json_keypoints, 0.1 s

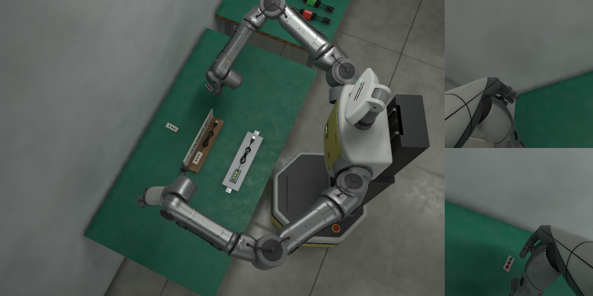R 613 -335 79, 2 -3 -100, 65 -76 3, 27, tips 15 21 122, 17 80 124, 7 47 80, -11 43 71. L 774 276 298, 0 0 -100, -100 0 0, 104, tips 9 10 133, 25 -112 135, 6 -113 135, -11 -113 131. Camera 505 637 1780, 3 -36 -93, -100 -4 -1
{"right": {"points": [610.5, -331.9, 199.3, 597.5, -317.3, 78.7, 627.8, -352.6, 80.1], "thumb": [14.8, 21.1, 122.1], "index": [16.5, 80.3, 124.0], "middle": [7.1, 47.4, 80.0], "ring": [-10.7, 43.3, 71.0]}, "left": {"points": [774.4, 275.5, 418.4, 712.4, 275.6, 298.4, 836.1, 275.6, 298.3], "thumb": [8.8, 9.9, 133.1], "index": [24.9, -112.5, 134.8], "middle": [6.5, -112.6, 135.3], "ring": [-11.4, -113.2, 131.3]}}

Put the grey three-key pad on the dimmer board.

{"right": {"points": [627.2, -365.7, 178.2, 615.6, -351.2, 57.5, 644.5, -387.2, 59.2], "thumb": [14.2, 20.2, 122.1], "index": [16.4, 80.3, 123.9], "middle": [7.1, 47.4, 80.1], "ring": [-10.8, 43.2, 70.6]}, "left": {"points": [774.7, 275.6, 418.0, 712.7, 275.8, 298.1, 836.4, 275.7, 297.9]}}
